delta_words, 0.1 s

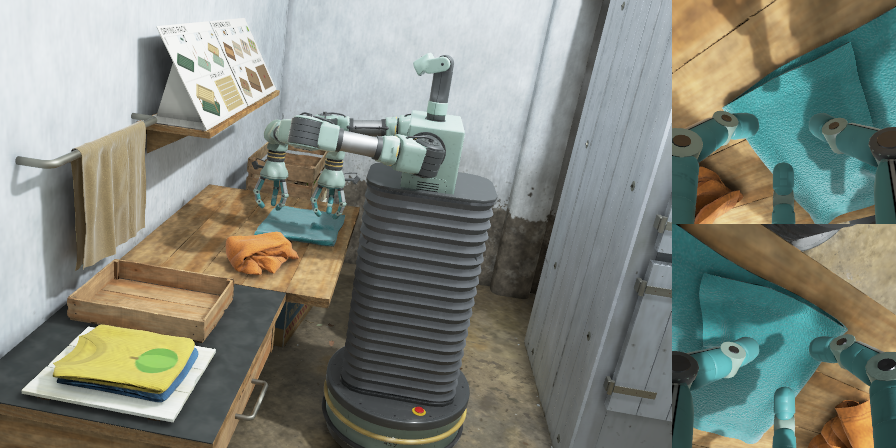R 53 698 1973, -1 100 -9, -14 -9 -99, 45, tips 0 -30 147, 27 15 147, -26 16 147. L -139 698 2000, -1 100 -9, 14 9 99, 45, tips 0 30 147, 26 -15 147, -26 -16 147. Base. Camera 1593, 4 35 94, 99 -11 0

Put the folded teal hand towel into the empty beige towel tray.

R left 1 down 2 near 18 tipaway 3 close 1t500500500i500500500m500500500 L left 1 down 2 near 18 tipaway 3 open 1t500500500i501499500m500500500 B500500500
